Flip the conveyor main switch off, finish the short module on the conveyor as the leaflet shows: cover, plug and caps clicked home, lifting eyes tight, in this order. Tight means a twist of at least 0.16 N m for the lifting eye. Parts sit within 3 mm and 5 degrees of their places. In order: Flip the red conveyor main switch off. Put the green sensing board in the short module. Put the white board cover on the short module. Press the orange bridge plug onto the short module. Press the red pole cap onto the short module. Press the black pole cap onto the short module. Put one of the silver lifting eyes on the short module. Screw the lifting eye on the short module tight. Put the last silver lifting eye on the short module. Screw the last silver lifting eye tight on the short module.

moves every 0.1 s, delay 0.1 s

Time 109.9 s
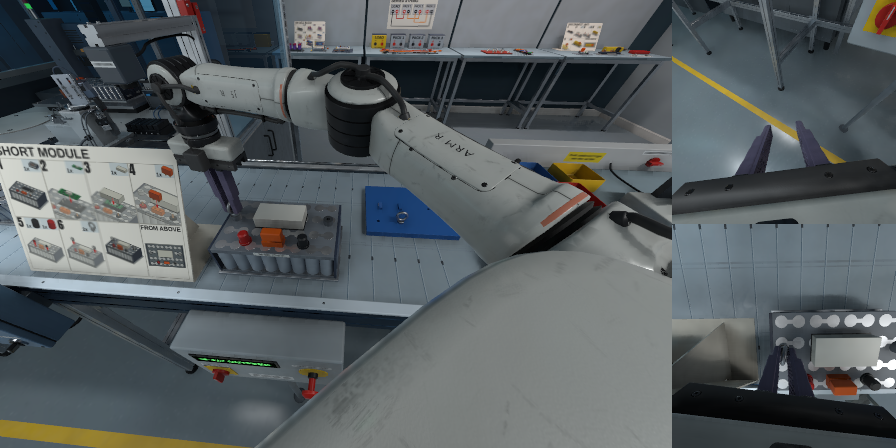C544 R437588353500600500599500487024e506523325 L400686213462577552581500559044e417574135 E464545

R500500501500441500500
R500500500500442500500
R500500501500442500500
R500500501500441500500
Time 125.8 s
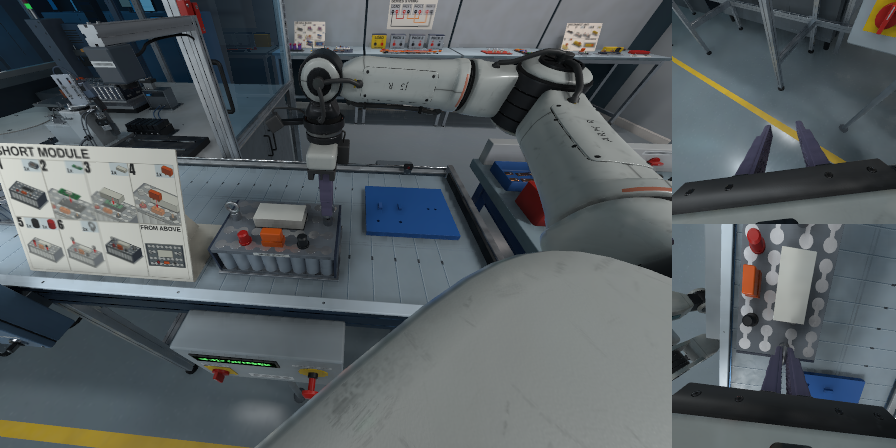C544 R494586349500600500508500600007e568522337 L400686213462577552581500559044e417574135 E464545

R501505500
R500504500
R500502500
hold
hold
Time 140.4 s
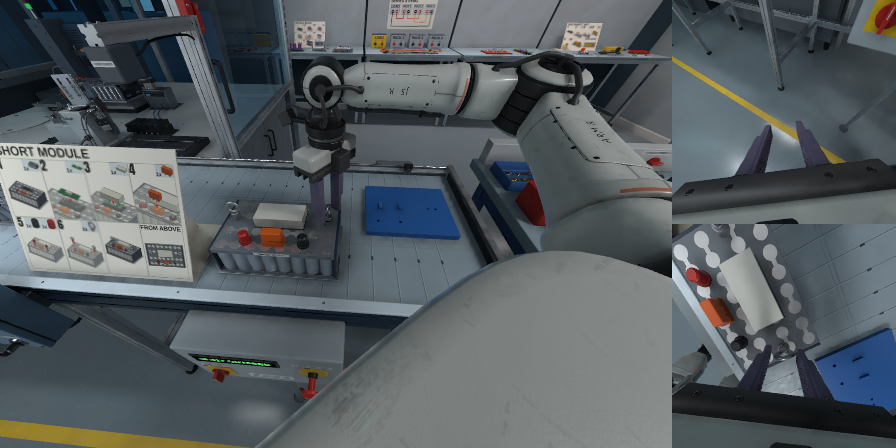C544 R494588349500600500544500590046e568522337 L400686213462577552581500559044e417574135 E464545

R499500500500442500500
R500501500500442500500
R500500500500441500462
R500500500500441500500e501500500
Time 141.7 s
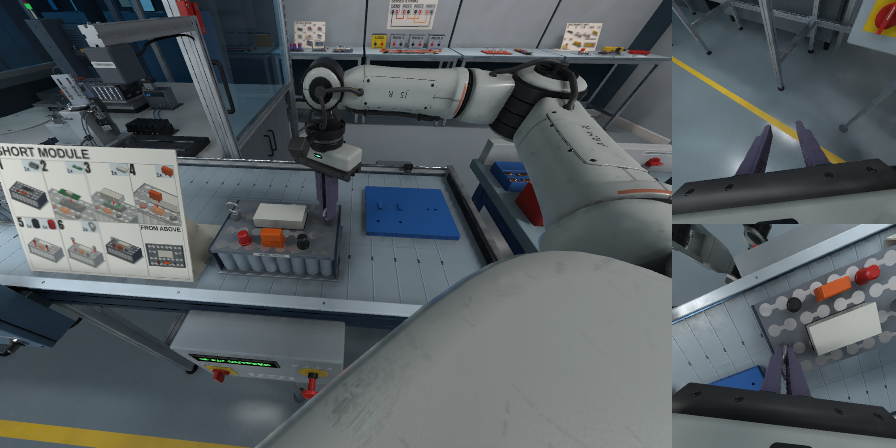C544 R494588349500600500418500557008e568524337 L400686213462577552581500559044e417574135 E464545

hold
R500500500500525500500
R500500500500549500500
R500500500500557500500e501495499
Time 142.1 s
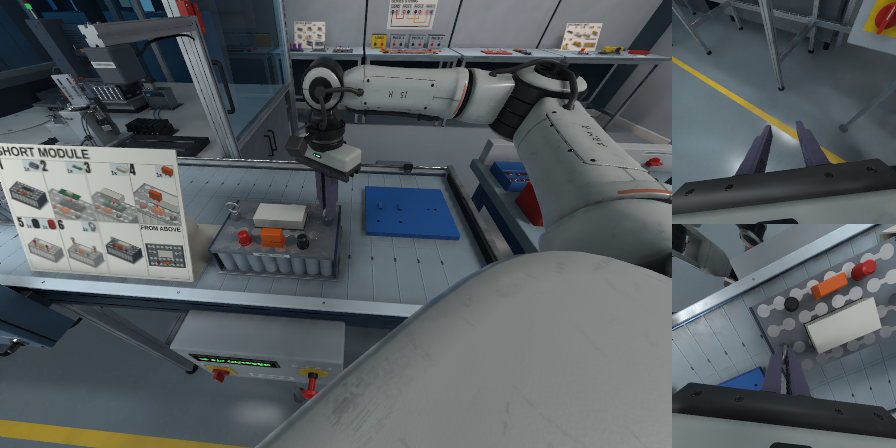C544 R494588349500600500435500576008e568524337 L400686213462577552581500559044e417574135 E464545

R500500500500558500500
R500500500500559500500
R500500500500559500500
R500500500500559500500
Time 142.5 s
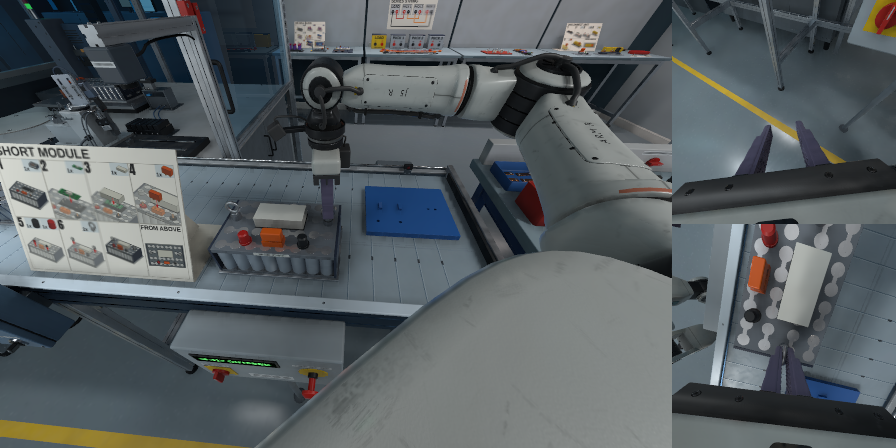C544 R494588349500600500507500600008e568523337 L400686213462577552581500559044e417574135 E464545

R500500500500559500500e500495499
R500500500500558500500
R500500500500558500500
R500500500500559500500
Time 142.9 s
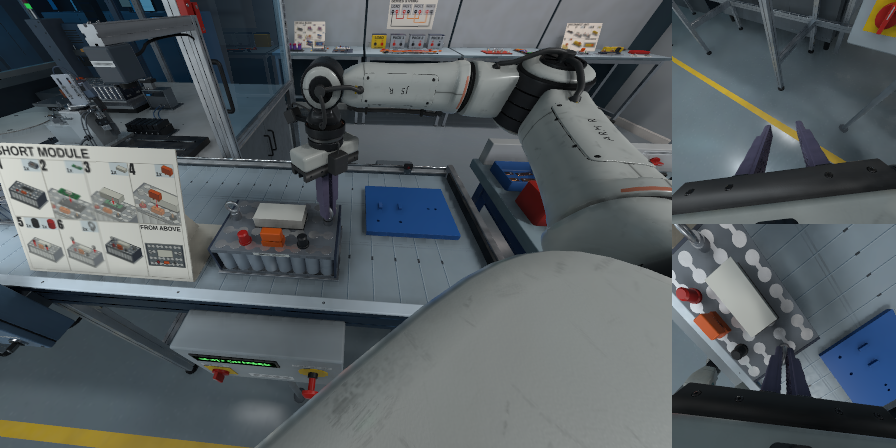C544 R494588349500600500582500557008e568521337 L400686213462577552581500559044e417574135 E464545

R500500500500559500500e500495499
R500500500500558500500
R500500500500550500538
R500500500500509500500
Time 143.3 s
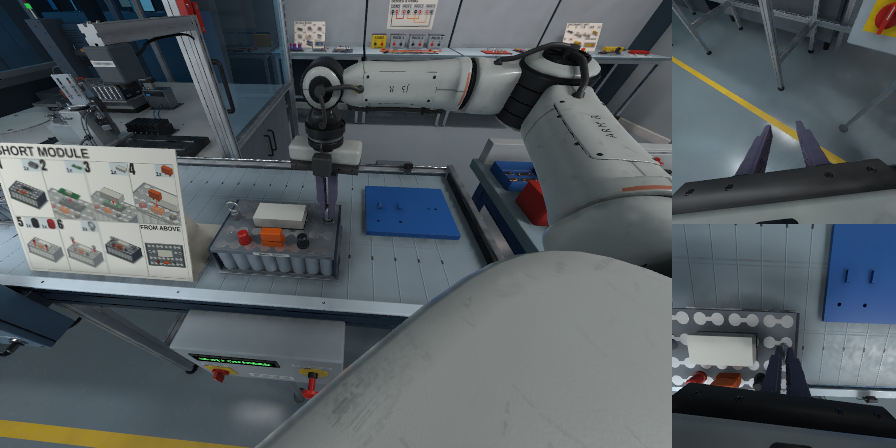C544 R494588349500600500596500471008e568520336 L400686213462577552581500559044e417574135 E464545

R500500500500465500500
R500500500500445500500e501500500
R500500500500441500500
R500500500500441500500
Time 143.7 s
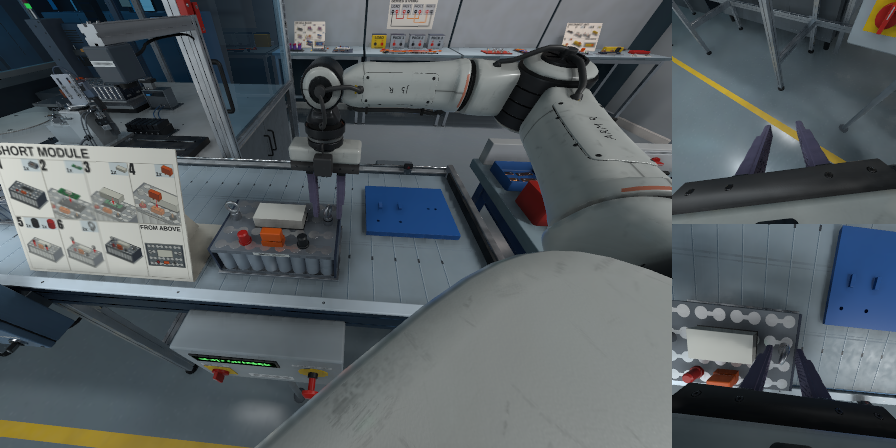C544 R494588349500600500600500500046e568520336 L400686213462577552581500559044e417574135 E464545

R500500500500442500500
R501500500500442500500
R500500500500441500500e500500500
R500500500500441500500
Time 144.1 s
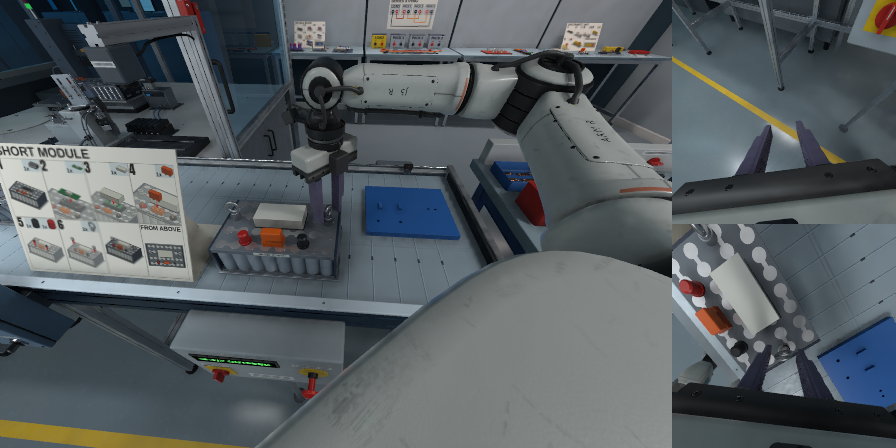C544 R494588349500600500563500578046e568522337 L400686213462577552581500559044e417574135 E464545

R500500500500442500500
R500500500500442500500
R500500500500442500462
R500500500500442500500e501501500
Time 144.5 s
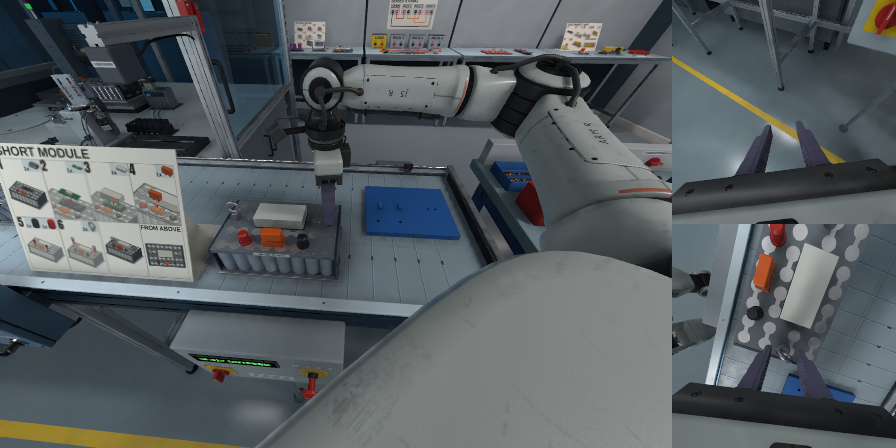C544 R494588349500600500467500594046e568524337 L400686213462577552581500559044e417574135 E464545

R500500500500449500500
R500500500500491500500
R500500500500536500500
R501500500500555500500
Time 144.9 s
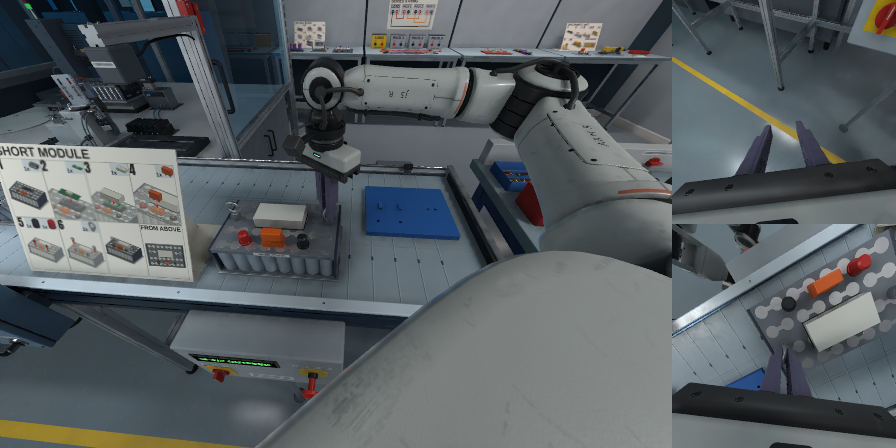C544 R494588349500600500429500570007e568524337 L400686213462577552581500559044e417574135 E464545

R501500500500559500500e501495499
R501500500500559500497
R501500500500559500507
R501500500500559500500
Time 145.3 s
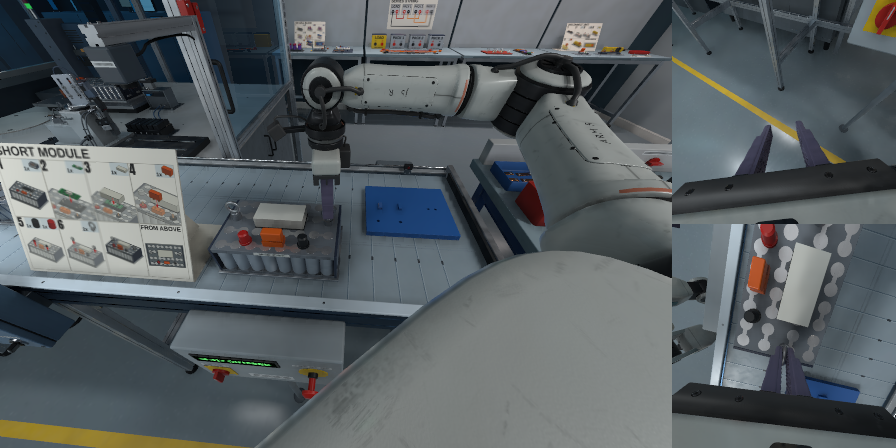C544 R494588349500600500518500598008e568523337 L400686213462577552581500559044e417574135 E464545

R501500500500558500500e501495499
R501501500500558500500
R500501500500559500500
R500501500500559500500
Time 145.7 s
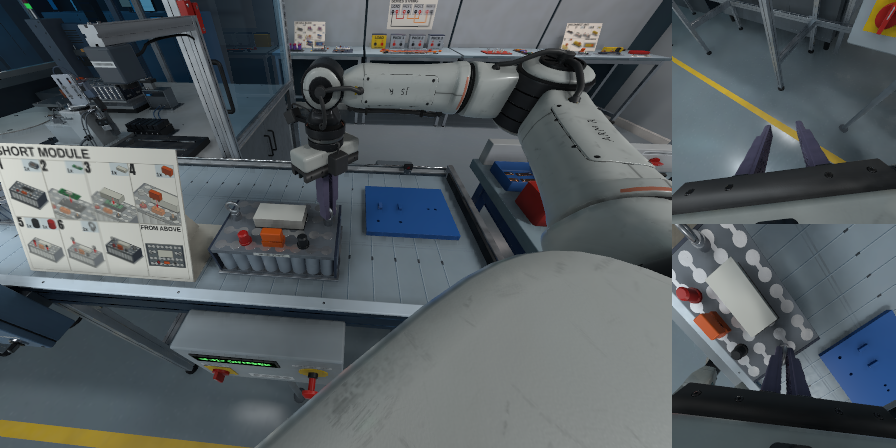C544 R494588349500600500582500557008e568521337 L400686213462577552581500559044e417574135 E464545

R500500499500558500500e501496499
R500500499499558500500
R500500499499551500538
R500500500500509500500
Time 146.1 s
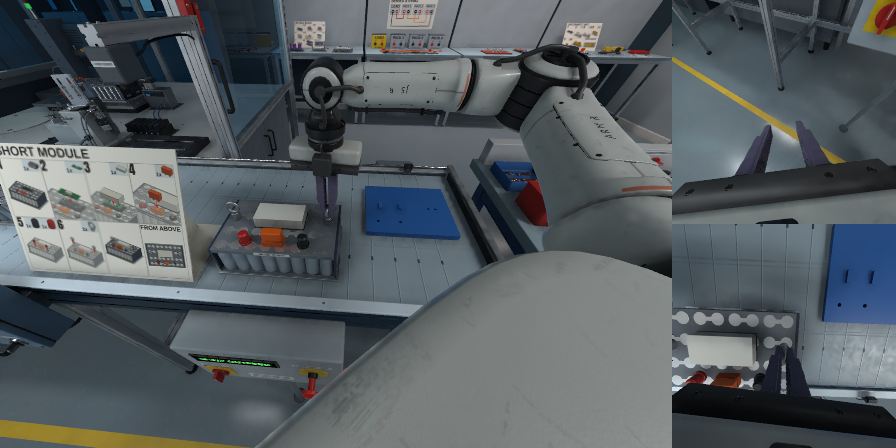C544 R494588349500600500592500462008e568520336 L400686213462577552581500559044e417574135 E464545

R500500500500464500500e500500500
R500500500500445500500
R500500500500442500500
R500500500500442500500
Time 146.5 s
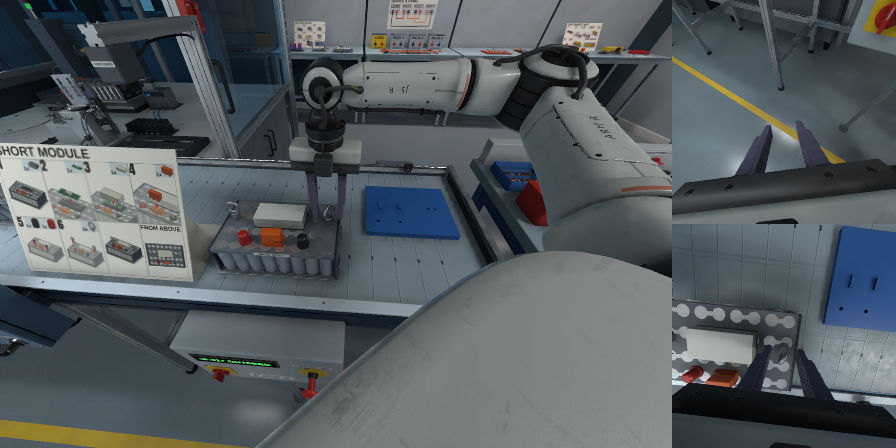C544 R494588349500600500599500511046e568521337 L400686213462577552581500559044e417574135 E464545

R500500500500445500500e500500500
R500500500500466500500
R500500500500489500500
hold
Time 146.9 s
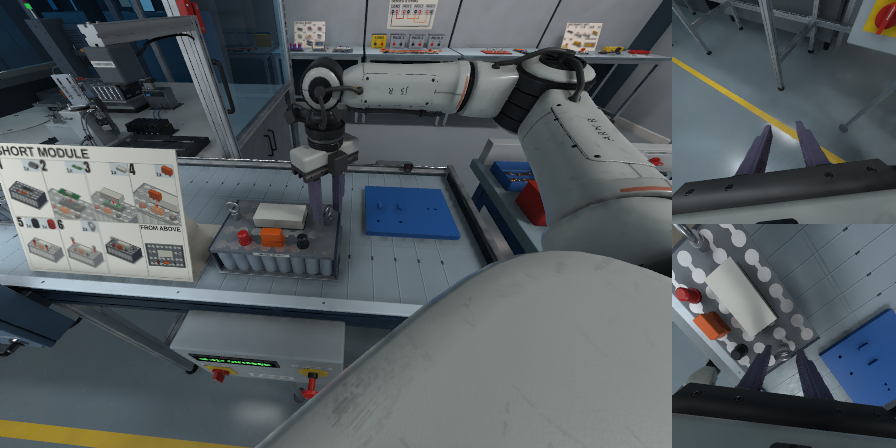C544 R494588349500600500574500567046e568521337 L400686213462577552581500559044e417574135 E464545

hold
R500500500500475500500
R500500500500450500500
R500500500500442500500
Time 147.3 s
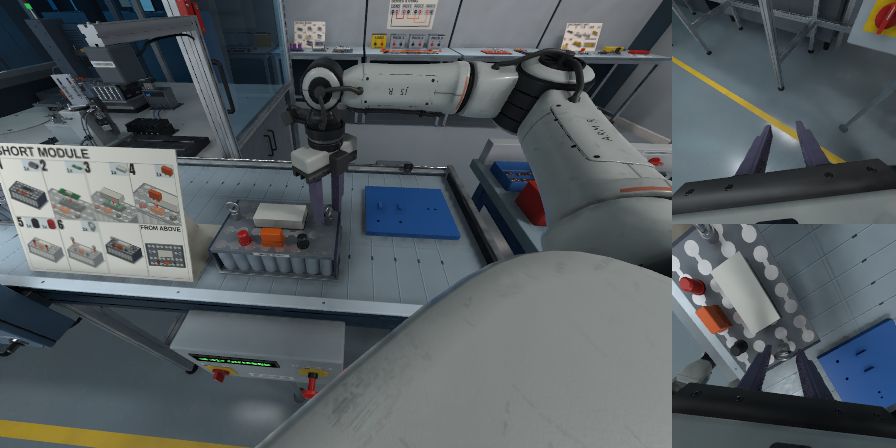C544 R494588349501600500562500579046e568522337 L400686213462577552581500559044e417574135 E464545

R500500500500442500500
R500500500500442500500e500500500
R500500500500442500462
R500500500500441500500
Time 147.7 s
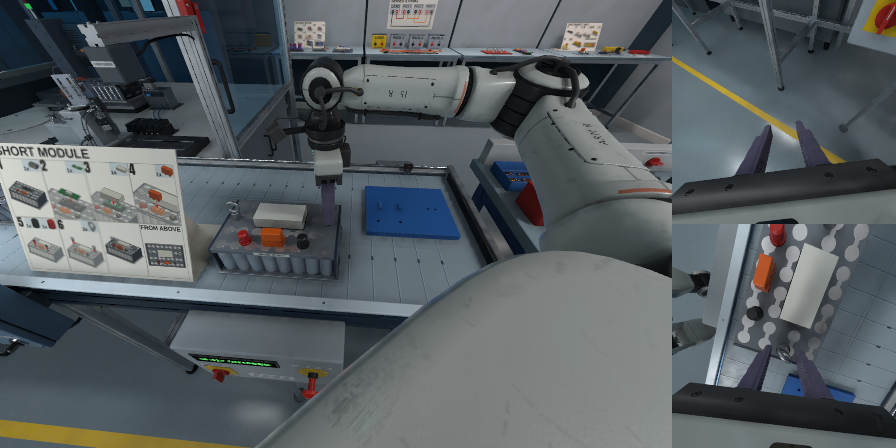C544 R494588349500600500467500595046e568523337 L400686213462577552581500559044e417574135 E464545

R500500500500449500500
R500500500500491500500
R500500500500536500500e501495499
R501500500500556500500
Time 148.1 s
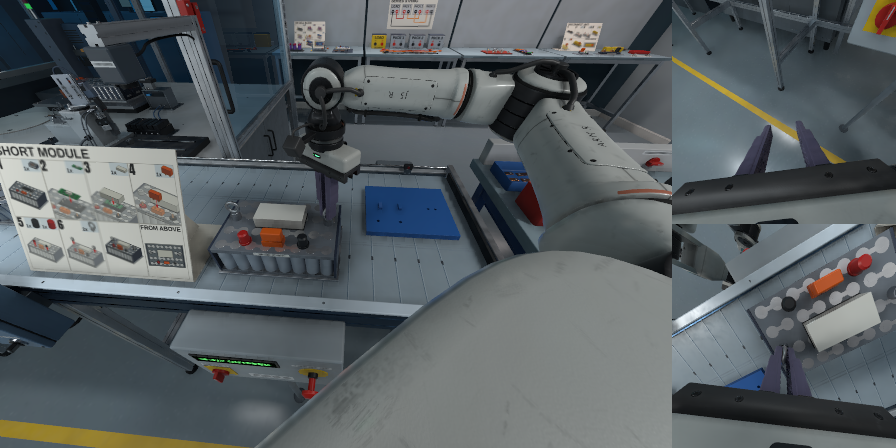C544 R494588349500600500428500570008e568524337 L400686213462577552581500559044e417574135 E464545

R501500500500559500500
R501500500500559500497
R501500500500559500507
R501500500500558500500e501495499
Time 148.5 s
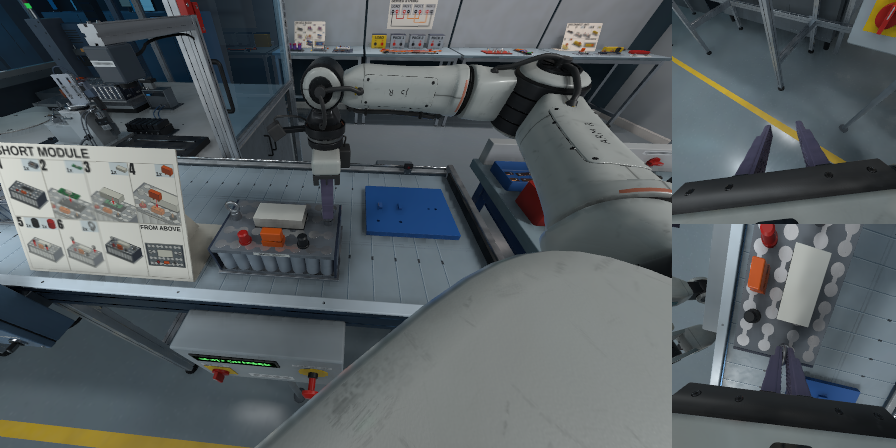C544 R494588349500600500508500600008e568523337 L400686213462577552581500559044e417574135 E464545

R501500500500558500500
R501500500500559500500
R501500500500559500500
R500500499500558500500
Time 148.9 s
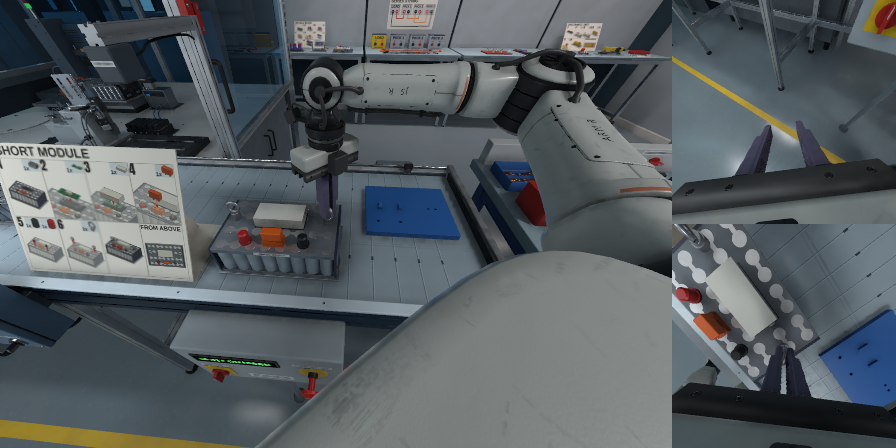C544 R494588349500600500583500556008e568522337 L400686213462577552581500559044e417574135 E464545

R500500499500558500500e500494499
R500500499499559500500
R500500499499551500538
R500500499500509500500
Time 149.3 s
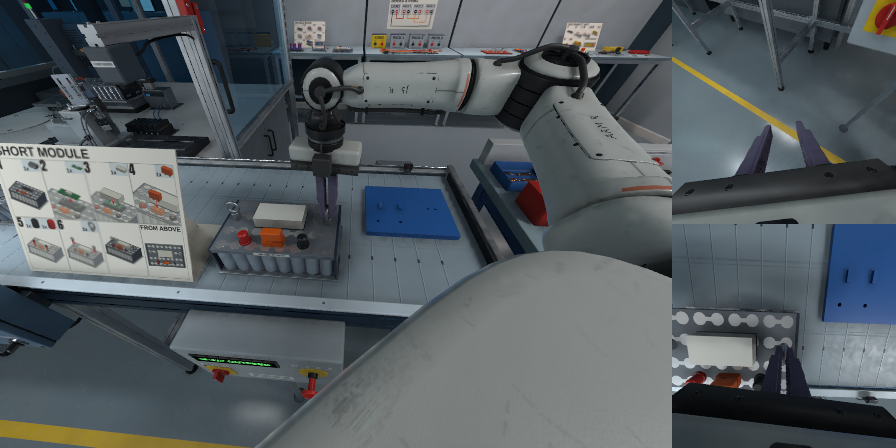C544 R494588349500600500596500471008e568520336 L400686213462577552581500559044e417574135 E464545

R500500499500464500500
R500500499500444500500
R500500500500441500500e501501500
R501501501500441500500
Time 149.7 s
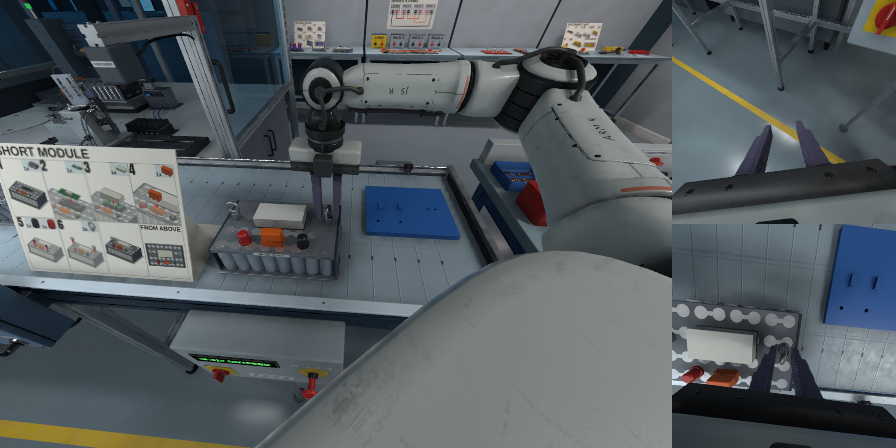C544 R494588349500600500600500500037e568521337 L400686213462577552581500559044e417574135 E464545

R500500501500442500500
R500500500500442500500
R499499500500441500500e501501500
R500500500500441500500
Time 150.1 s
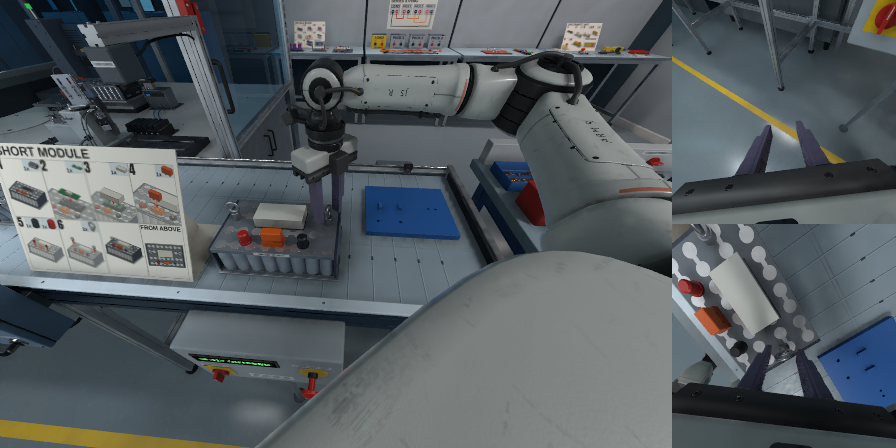C544 R494588349500600500563500578046e568523337 L400686213462577552581500559044e417574135 E464545

R500500500500442500500
R500501500500442500500
R500500500500441500462e501500500
R500500500500441500500
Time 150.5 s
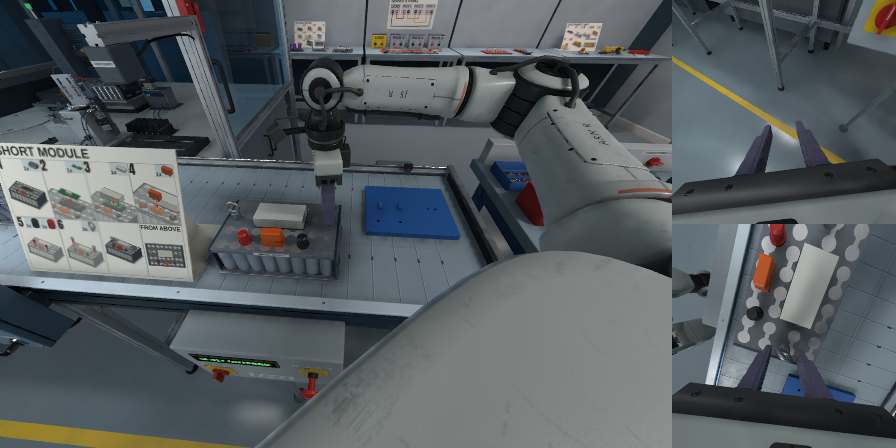C544 R494588349500600500478500598046e568524337 L400686213462577552581500559044e417574135 E464545

R500500500500447500461
R501500500500475500500
R500500501500505500500
R500500500500528500500
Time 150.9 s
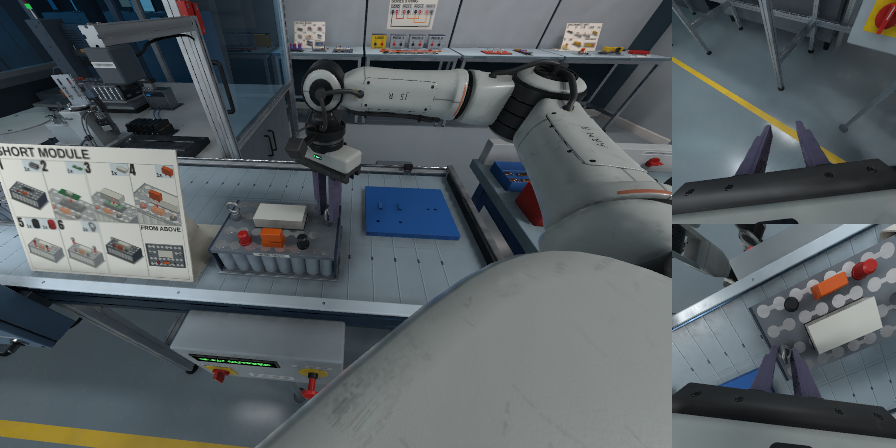C544 R494589349500600500423500563007e568525337 L400686213462577552581500559044e417574135 E464545

R500500500500541500500
R500500500500545500500e500494499
R500500500500544500500
R500500500500538500500
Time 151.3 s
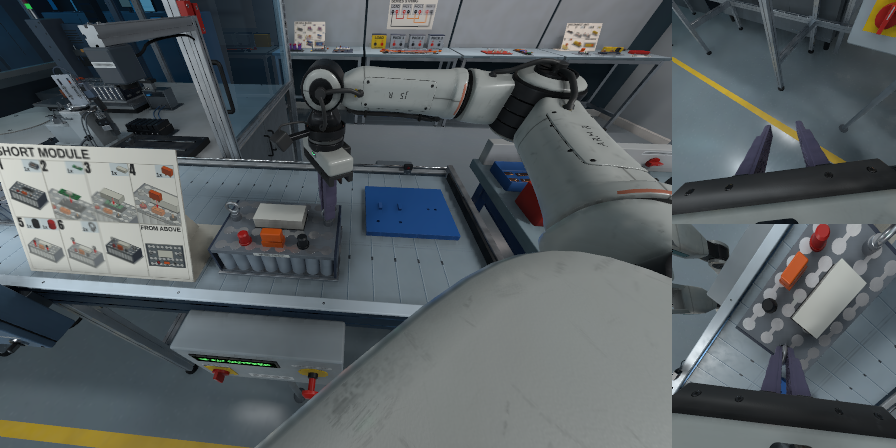C544 R494588349500600500472500596008e568523337 L400686213462577552581500559044e417574135 E464545

R500500500500530500500
R500500500500521500500
R500500500500514500500
R500500500500508500500
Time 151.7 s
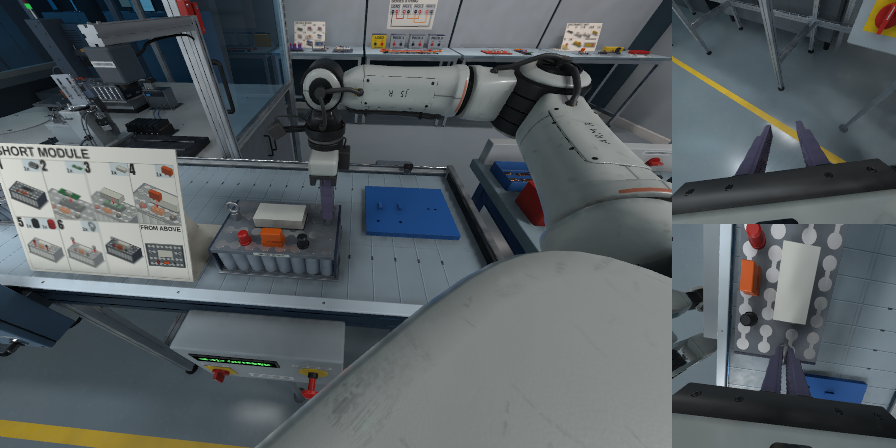C544 R494588349500600500512500599008e568523337 L400686213462577552581500559044e417574135 E464545

hold
hold
R500500500500501500522
hold
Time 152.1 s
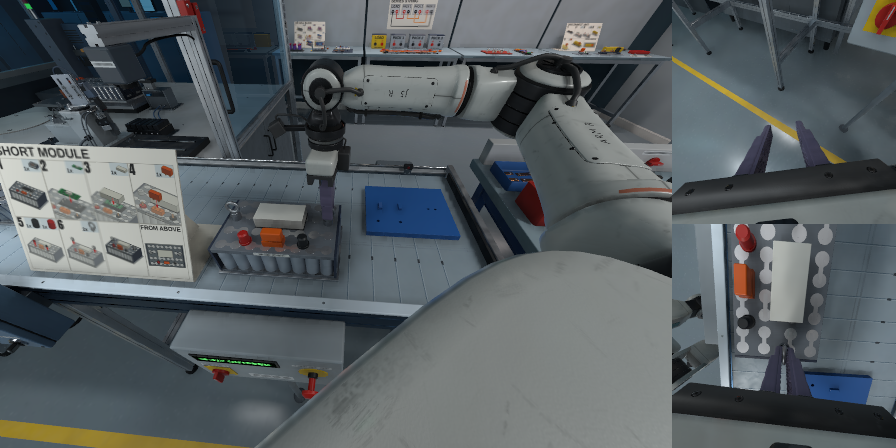C544 R494588349500600500515500599009e568523337 L400686213462577552581500559044e417574135 E464545

hold
hold
R500498500
R500491500
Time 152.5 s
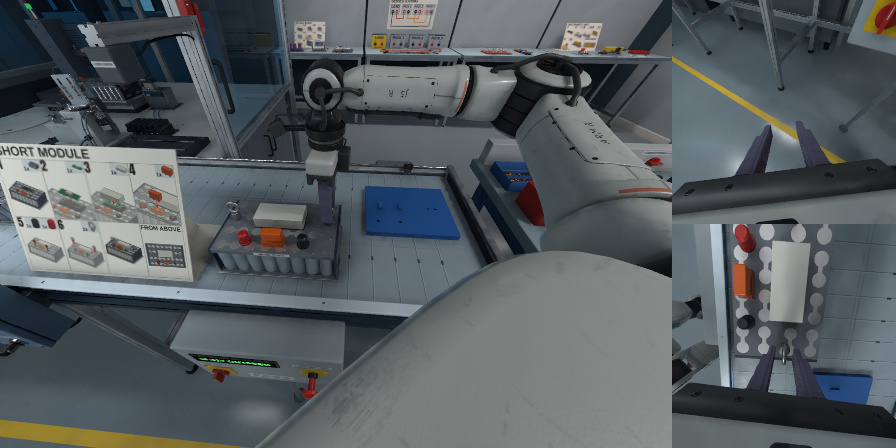C544 R494588349500600500516500599031e568523337 L400686213462577552581500559044e417574135 E464545

R501482500
R503470500501502503500
R506461500502505507540
R511460500504509514540
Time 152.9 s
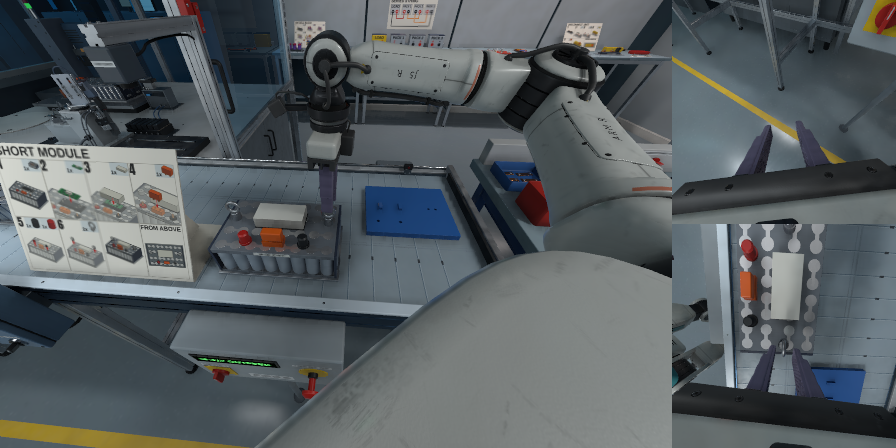C544 R495578349497600501518499598031e570520336 L400686213462577552581500559044e417574135 E464545

R516463501506513521540
R522470500507514523540
R525478500506512520537
R523488500503507512500
